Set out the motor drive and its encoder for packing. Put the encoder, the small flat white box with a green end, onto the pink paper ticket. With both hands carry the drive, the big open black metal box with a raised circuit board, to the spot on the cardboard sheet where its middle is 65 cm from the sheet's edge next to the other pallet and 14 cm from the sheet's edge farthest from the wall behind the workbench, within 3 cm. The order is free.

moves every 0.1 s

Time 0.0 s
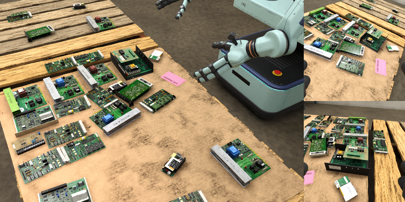C542 R524680638427548451445501583153t500408677i515590678m485590678e570559688 L554660479434557549545478587152t500592677i515409678m485409678e644546467

hold
R497497499500498500500t500504500i500497500m500497500 L498501503499501499500t500496500i500504500m500504500
R493493497501494499500t500507500i500493500m500493500 L494503509497503498500t500493500i500508500m500508500
R487488495502490498500t500509500i500490500m500490500 L487506517495506496500t500490500i500510500m500510500
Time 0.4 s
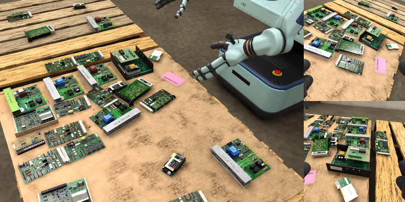C542 R522678637430549447440501580148t500414677i515584679m485584679e571557687 L553660482436560549547479586148t500586677i515416678m485416678e643545469

R482485495504486496500t500510500i500490500m500490500 L482508524492509494500t500490500i500510500m500510500
R481485499507485494500t500509499i500490499m500490499 L478509528489510494500t500491500i500510500m500510500
R483487502511486494500t500507499i500490499m500490499 L475510530487510495500t500493500i500510500m500510500
R485492504513487494500t500506500i500490500m500490500 L473512530486509496500t500494500i500510500m500510500
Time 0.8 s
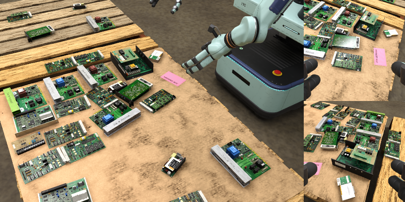C542 R516673636444558441427499568125t500424676i515572678m485572678e574546679 L545664492447570548556487582126t500576677i515428678m485428678e632545479

R487497504514488494500t500506500i500490500m500490500 L472513530485509498500t500494500i500510500m500510500
R488502503515489495500t500507500i500489500m500489500 L472514531484509500500t500493500i500511500m500511500
R490505501516489496500t500508500i500489500m500489500 L472516531484508501500t500493500i500511500m500511500
R491508499516489497500t500508500i500489500m500489500 L473519533484508502500t500492500i500511500m500511500
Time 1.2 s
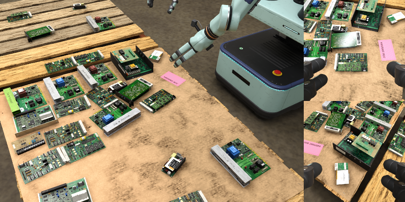C542 R511674637460575448415491551101t500434677i515557678m485557678e573540672 L532672506454581536568506573101t500566677i515442678m485442678e621547494

R491511497516489498500t500508500i500489500m500489500 L474521534485508504500t500492500i500511500m500511500e477511533
R491514494515488499500t500509500i500489500m500489500 L476523535485508504500t500492500i500511500m500511500e478514530
R491514492515488501500t500509500i500489500m500489500 L478526536485508504500t500491500i500511500m500511500e480517527
R490515490514487502500t500509500i500489500m500489500 L480528537486508504500t500491500i500511500m500511500e481520524
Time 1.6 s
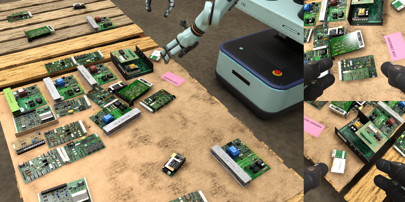C542 R507680636468585457408483535080t500443677i515546678m485546678e569541663 L523681519453585526575522563081t500557677i515454678m485454678e611553507

R488515489513486503500t500509500i500495500m500495500 L481529538487508504500t500491500i500505500m500505500e481523521
R486515488512486504500t500510500i500496500m500496500 L482528539489507505500t500491500i500505500m500505500e482525518
R484515486512486506500t500510500 L482527539490506505500t500490500e484527516
R482516486511486507500t500502500i500497500m500497500 L482527540492505504500t500499500i500502500m500502500
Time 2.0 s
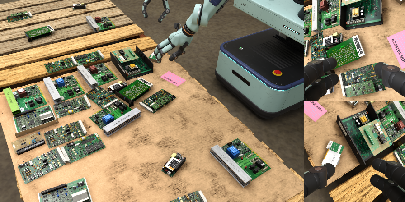C542 R501687630471590468404472508060t500457677i515539678m485539678e563545656 L514694537450585516579538548060t500544677i515462678m485462678e604563517

R478515488509485508500t500510498i500490498m500490498 L480524541493503505500t500493499i500507499m500507499
R476518490508485509500t500503500i500499500m500499500 L479521542495501506500t500497500i500500499m500500499
R475522492508486511500t500505500i500498500m500498500 L478519542496499507500t500497499i500501499m500501499e488534513
R480526495506488510500t500499501i500504501m500504501 L480517539497497506500t500498500i500497500m500497500e490532516
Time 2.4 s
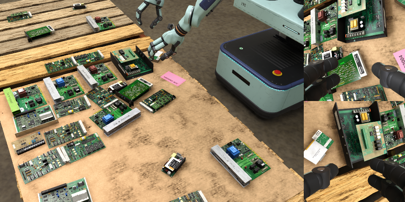C542 R492694627466590472409461486052t500461676i515535678m485535678e557554658 L507703553444582511577546544055t500541677i515464678m485464678e598576525

R487528498504490508500 L484514535498496505500e492528519
R491529498503491507500 L486512531498496505500
R494529497502492507500e501547544 L488512532498495505500
R497530495500492508500e504553544 L490513534498494506500
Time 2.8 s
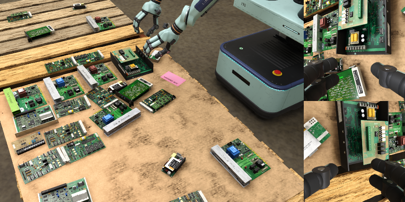C542 R487708625460587471417453470054t500461677i515537678m485537678e555572673 L500709569438578503570554548055t500540677i515462678m485462678e596587536

R498530493499493510500e507557542 L492514535498494506500
R494525492498496512500e514562545 L495516537498493506500
R489516492497498514500e519563543 L498516538497492506500
R488507497497500513500e520551535 L500513532497493505500
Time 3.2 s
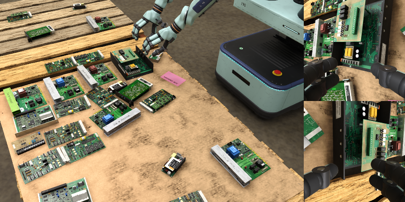C542 R484717622448579467428439466055t500461677i515537678m485537678e560596690 L498715584432573494560561552055t500539677i515462678m485462678e596599551

R490501500497502511500e517537523 L502509522498495504500
R494499501e511519514 L501505511
hold
R500499499 L500499500500500501500
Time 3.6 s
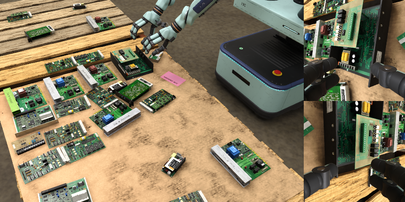C542 R481717622442574466432433469055t500461677i515537678m485537678e564605696 L499717588430571491556563553055t500539677i515462678m485462678e598604558

hold
hold
hold
hold
R500508500t500502500i500498500m500498500 L500508500t500498500i500501500m500501500
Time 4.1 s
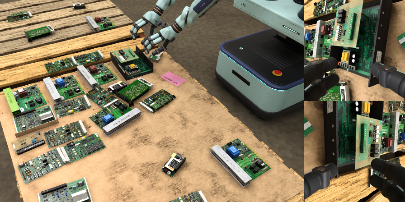C542 R481717622442574466432433469055t500461677i515537678m485537678e564606696 L499717588430570491556563553055t500539677i515462678m485462678e598604558

R500517500t500505500i500495500m500495500 L500518500t500495500i500504500m500504500
R501527500t500505500i500495500m500495500 L500528500t500495500
R501531500t500505500i500495500m500495500 L499531500t500495500i500504500m500504500
R500531501t500505500i500495500m500495500 L500530500t500495500i500504501m500504501
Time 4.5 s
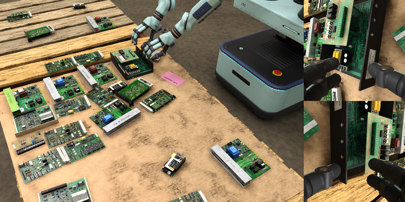C542 R481727622442574466432433469044t500466677i515532678m485532678e564615695 L499727588430571490556563553046t500534677i515466678m485466678e599614560

R500526500t500505500i500495500m500495500 L500526500t500495500i500504501m500504501
R500519500t500505500i500495500m500495500 L500519500t500495500i500505500m500505500
R501514500t500505500i500495500m500495500 L500514499500501500500t500495500i500506500m500506500
R500507501t500505500i500495500m500495500 L500507500t500495500i500506500m500506500
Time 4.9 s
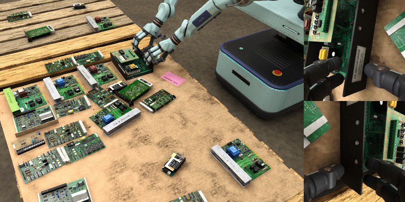C542 R481736622442574466432433469032t500472677i515526678m485526678e565623694 L499736588430571491556563553034t500528677i515471678m485471678e601624561

Rt500505500i500495500m500495500 Lt500495500i500506500m500506500
R500499500t500505500i500495500m500495500 Lt500495500i500506500m500506500
Rt500505500i500499500m500495500 Lt500495500i500506500m500506500
Rt500505500m500495500 Lt500495500i500506500m500506500
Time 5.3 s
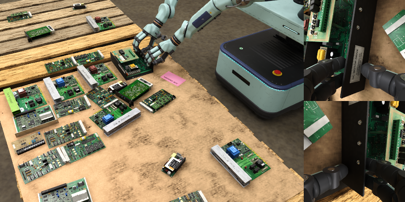C542 R481737622442574466432433469021t500478677i515523678m485520678e565624694 L499737588430571491557563553020t500522677i515479678m485479678e601625561

Rt500505500i500501500m500495500 Lt500495500i500506500m500506500
Rt500505500m500495500 Lt500495500i500506500m500506500
Rt500505500m500495500 Lt500495500i500506500m500506500
Rt500505500m500495500 Lt500500499i500506500m500506500
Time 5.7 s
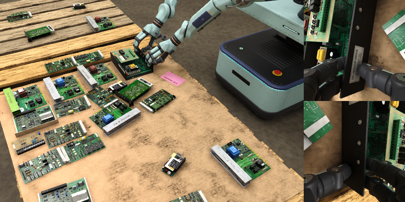C542 R481737622442574466432433469013t500484677i515524679m485515678e565624694 L499737588430571491557563553009t500517677i515485679m485486679e601625561

Rt500504498i500496498m500497498 Lt500501500i500501500m500503500
Rt500513494i500488496m500490495 Lt500490496i500507497m500507497
Rt500521489i500482494m500483492 Lt500480492i500513494m500513494
Rt500523488i500481493m500481492 Lt500474487i500519491m500518491
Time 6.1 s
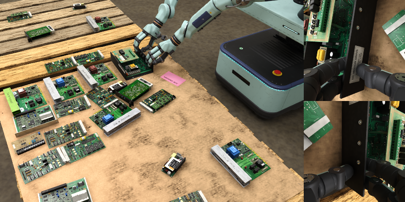C542 R481737622442574466432433469008t500487676i515521678m485513677e565623693 L499737588430571491557563553004t500514676i515488678m485488678e601625561

Lt500476488m500518491
Ri500482493m500482492 Li500519491m500519491
Lt500478489
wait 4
R499498500 L499498499
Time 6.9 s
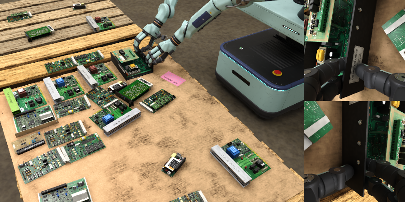C542 R481737622443575467432434469007t500488675i515521677m485513677e564623693 L499737588430571492557563553002t500513675i515488678m485488678e601625560

hold
hold
R500490500e505500506 L499489499
R500480500e504490508 L499480499
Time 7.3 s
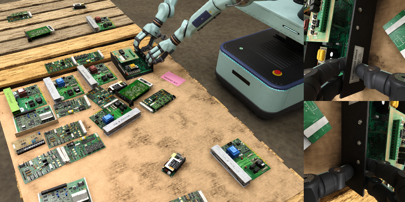C542 R481735622443575467432434469007t500488675i515521678m485513678e564622693 L499735588430571492557562553002t500513675i515488678m485488678e600623560

R501468500e502476509 L500468499
R503461497 L503461497
R509454490t500520490i500480492m500480490 L508454489t500478490i500521490m500520490
R516456481 L515456480
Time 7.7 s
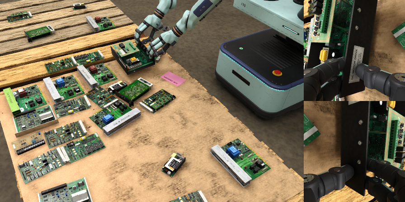C542 R484720620443576467431435468008t500488675i515522678m485513678e563608695 L502720585431572492558561553003t500513675i515487679m485488678e597606557

R524468472e505490506 L524468470e496453474
R530482464 L530481463e497464467
R534493461 L534492460e497477464
R535497459 L535497458
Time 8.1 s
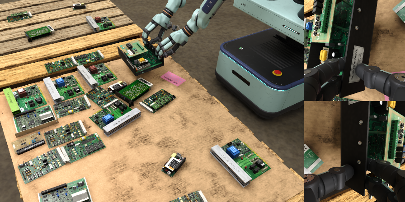C542 R497713604444576467431435468007t500488675i515522678m485513678e562606694 L514714570431572492558561553003t500513675i515487679m485488678e596589543

R536499459 L535499458
R536499459e496533488 L535499458
R536499459 L535499458
R536500459e495535483 L535499458
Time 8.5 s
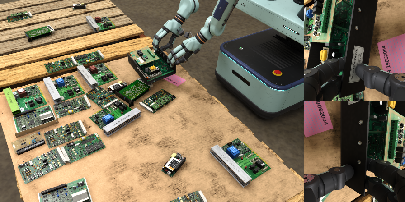C542 R512714587443576467431435468008t500488675i515522678m485513678e559616688 L529714553431572492558561553003t500513675i515487679m485488678e596584527

R535500459e494535478 L535499458
R536500459e494535475 L535500458
R536499459e494534471 L535500458t500479490i500522489
R536500460e496536468 L536500458
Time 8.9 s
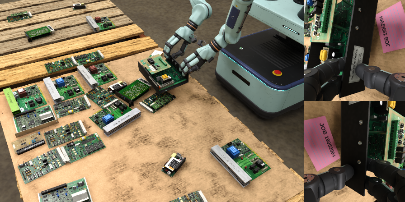C542 R526715569444576467431435468007t500488675i515522678m485513678e555629676 L544715535431572492558561553003t500513675i515487679m485488678e599582510

R535500460e497536465 L536500459
R536500460e499537461 L535500458
R536499459t500519491i500479491e501536459 L535500458
R535500459e504536456 L535500458
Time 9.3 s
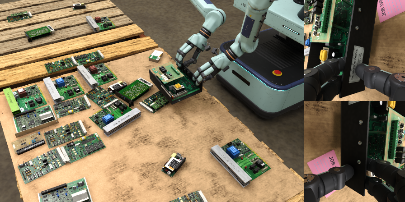C542 R541716552444576467431435468007t500488675i515522678m485513678e553643659 L559716517431572492558561553003t500513675i515487679m485488678e604582494

R535500460e506533455 L535500458
R536500460e505526450 L536500459
R536499460e502514445 L536500459
R535500460e505514445 L535500459
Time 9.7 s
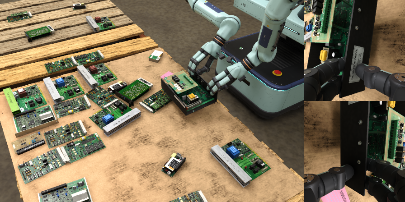C542 R554716537444576467431435468008t500488675i515522678m485513678e554652638 L572717502431572492558561553003t500513675i515487679m485488678e613583478

R534503462e504506444 L533503461
R532508465e501492440 L531508464
R526514472e499481443 L525515470
R520520478e502483451 L519521477
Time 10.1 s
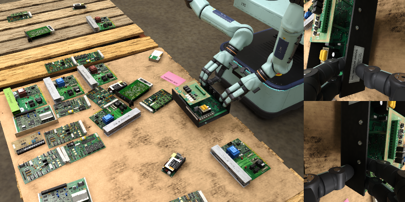C542 R568722520443575467431435468007t500488675i515522678m485513678e554650614 L585722486431572492558562553003t500513675i515487679m485488678e622587466

R513525486e503486462 L513524485
R507525492e504490471 L507524492498499503500
R503521498e503491479 L503522497t500480491i500522488
R501518500e504497486 L501518499
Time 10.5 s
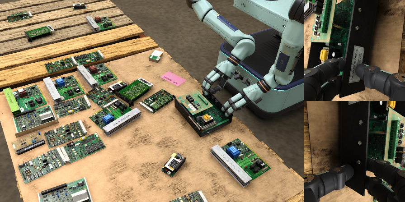C542 R571733517443575467431434468007t500488675i515522678m485513678e555645601 L588733483430571492557562553003t500513675i515487679m485488678e623598462

R500513500 L500513499
R500509500 L500510499
R501505501 L501505500
hold
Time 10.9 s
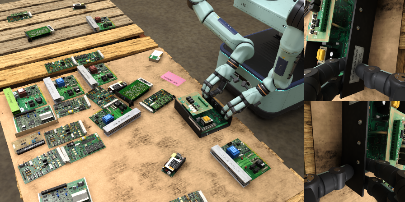C542 R571737517443575467432434469006t500488675i515520678m485512677e556645599 L588737483430571491557563553002t500513675i515489678m485489678e623604462

R500499501
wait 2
R499500500t500511496i500488496m500488495 L499500499500500500500t500488495i500513494m500512494
Rt500502499i500498499m500498499 Lt500498499i500502499m500502499
R500499500t500499500i500501500m500501500 L500499499t500501500i500499500m500499500
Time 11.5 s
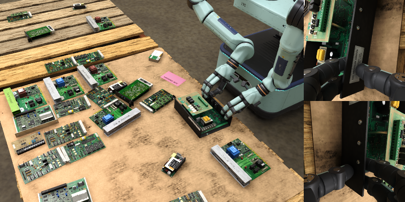C542 R571737517443575467432434469008t500487675i515521678m485513678e556645599 L588737483430571492557563553003t500514676i515488678m485488678e623604462

L500498500
R500499500t500499500 Lt500501500m500500499
Rt500499500i500500499m500500499 Li500500499m500500499
Rt500496499i500504499m500503499 Lt500503500i500496500m500496500
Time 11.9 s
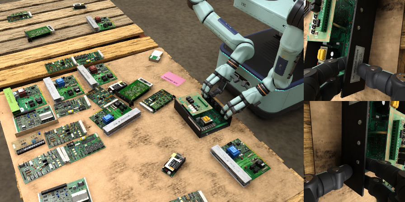C542 R570736517442574467432433469011t500485675i515523678m485515678e556646599 L588736482430571491557563553007t500516676i515486678m485486678e623603462

Rt500489500i500508499m500511499 Lt500509500i500490500m500490500
Rt500485501i500510500m500515500 Lt500514500i500487499m500487499
Rt500490502i500506501m500509501 Li500490500m500491500
R500498500t500497501i500501501m500503501 L501499500t500504500i500495500
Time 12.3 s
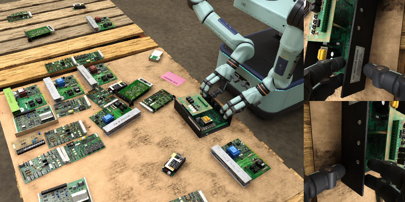C542 R570736517442574467432433469035t500472676i515532678m485527678e556646599 L588736483430571491557563553031t500528676i515475678m485475678e623604462

R500496500i500498500 L501496500
R500490500i500497500 L500490500t500499501
R500484500i500497500 L500484500
R500476500i500497500e495491502 L500476500
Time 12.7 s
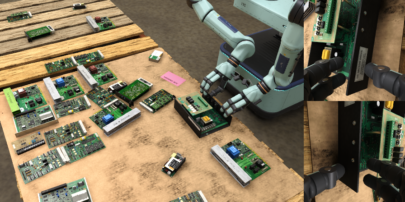C542 R570732517442574466432433469034t500472677i515529678m485527678e555643599 L588733483430571491557563553032t500528677i515473678m485474678e624600461

R500471500i500497500e494489503 L500471500
R500470500e494487502 L500470501
R500474500i500499500e495488501 L500474500
R500485500e497493500 L500485500
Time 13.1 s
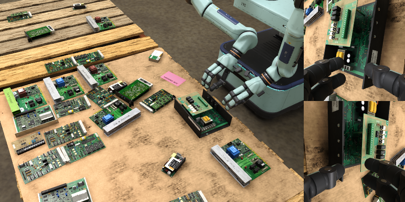C542 R571721517442574466432433469032t500472677i515527678m485527678e553638600 L588721482430571491557563553032t500528677i515473678m485474678e625588462

L500495500
R500500500
hold
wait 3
R500501500
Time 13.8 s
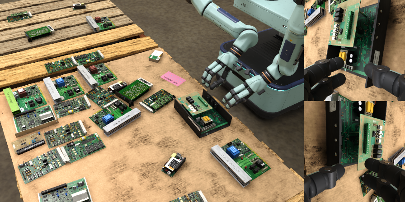C542 R570719517442574466432433469032t500472677i515527678m485527678e552638600 L588720482430571491557563553032t500528677i515473678m485474678e625586462

L500501500
hold
hold
hold
R496494506498503500500t500496500i500504500m500503500 L503494500t500503500i500497500m500496500
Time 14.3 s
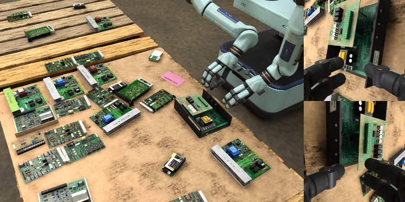C542 R570720517442574466432433469032t500472677i515527678m485527678e552638600 L588720482430571491557563553032t500528677i515473678m485474678e625587462

R491489514497507500500t500493500i500507500m500507500 L506488499501500499500t500507500i500493500m500493500
R486484522495511499500t500490500i500510500m500510500e493500522 L510481498502500497500t500509500i500490500m500490500
R482483527494514498500t500489500i500511500m500511500e493502528 L513476498503500495500t500511500i500489500m500489500
R481485530493516498500t500489500i500511500m500511500e494504530 L515470498503500493500t500511500i500489500m500489500
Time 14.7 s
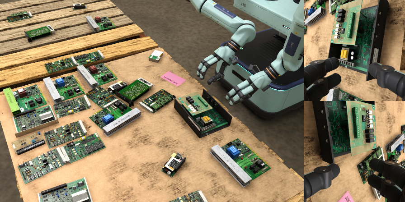C542 R565714526439573470428433484052t500462677i515536678m485536678e550638609 L592713482432573493559560554052t500538677i515464678m485464678e628577462

R481488530493517498500t500489500i500511500m500511500e496505529 L516469497504500493500t500511500i500489500m500489500
R482491529492517498500t500489500i500511500m500512500e498507528 L515471498504500494500t500511500i500489500m500489500
R482492527492517499500t500489500i500512500m500512500e499508527 L513475498503500495500t500511500i500488500m500488500
R482494527493517499500t500489500i500512500m500512500e500508525 L510481498502500496500t500511500i500488500m500488500
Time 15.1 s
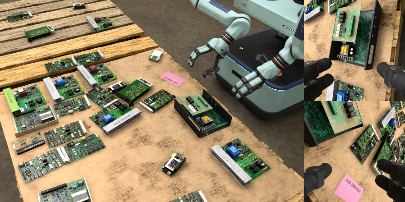C542 R559710537435572476425435506076t500450677i515548678m485548678e548640621 L598702481439579496563552557076t500550677i515452678m485452678e635559465

R483495526493517498500t500489500i500512500m500511500e502509524 L507487498501500497500t500511500i500488500m500488500
R483497525493517498500t500489500i500511500m500511500e502509524 L504493499t500511500i500489500m500489500
R484498524493517498500t500489500i500511500m500511500e503509523 Lt500508500i500492500m500492500
R484498524493517499500t500488500i500511500m500511500e504509522
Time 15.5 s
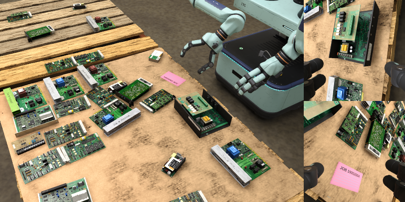C542 R551708549432572486428440535108t500434677i515564678m485564679e549643632 L600697480441581497565549558106t500565677i515436678m485436679e638553466

R484498524493517499500t500490500i500509500m500509500e505509522
R484499524493517498500e505508522
R485500524493517498500t500498500e505508522
R485500523492517498500e506507521
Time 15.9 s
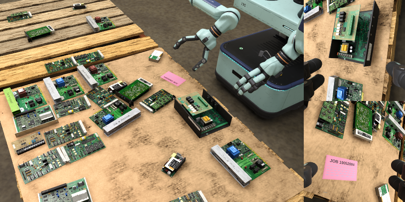C542 R544707560432573495438446558126t500425677i515573678m485573679e551647642 L600697480441581497565549558109t500566677i515435678m485435679e638554466

R485501523492517498500e507507521
R484501523493517499500e506506522
R484502523493517498500e507506520
R484502523493517498500e507505520
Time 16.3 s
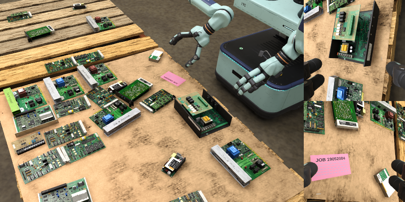C542 R538708570434575503454456577126t500425677i515573678m485573679e554649651 L600697480441581497565549558109t500566677i515435678m485435679e637554466

R484503524493517498500e507504520
R484503524493517499500e507504521
R484504524492517498500e508504521
R484504524492516498500e509504521
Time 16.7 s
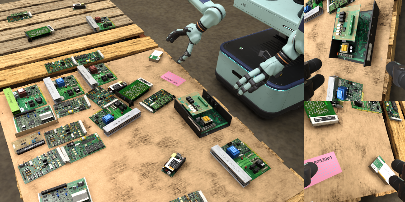C542 R531709580438578511474466591126t500425677i515573678m485573679e558651660 L600697480441581497565549558109t500566677i515435678m485435679e638554466

R483505525493516498500e509503521
R482506526493517498500e510503520
R482507527493517498500e511503520
R482508528493516498500e512504521
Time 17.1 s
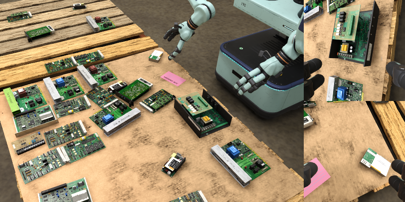C542 R524712592444581517496477597126t500425677i515573678m485573679e562652669 L600697480441581497565549558109t500566677i515435678m485435679e637553466

R481509529492517498500e512503521
R480510530492517499500e513503521
R479511532493516499500e514504520
R479514533494514498500e515504520
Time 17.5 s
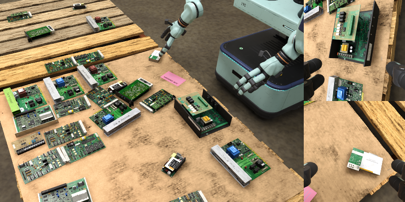C542 R516716605451584521520488597126t500425677i515573678m485573679e568654677 L600697480441581497565549558109t500566677i515435678m485435679e637554466

R478515533494512498500e514503519
R482513527496507499500e511501516
R488509520e508499512
R494504510500500501500
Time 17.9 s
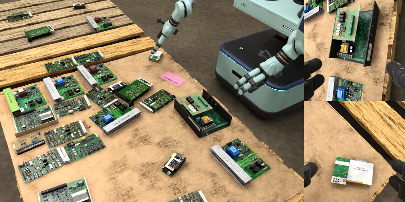C542 R509722616455587521531493595126t500425677i515573678m485573679e572654684 L600697480441581497565549558109t500566677i515435678m485435679e638553466

hold
hold
hold
R498508501
